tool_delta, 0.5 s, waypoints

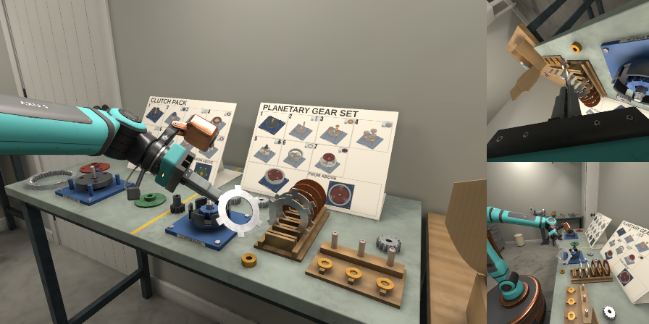R -62 264 568, 83 55 -8, -39 68 63, 2. Camera 406, 0 32 95, 100 1 0

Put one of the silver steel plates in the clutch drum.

R484560452514444431498
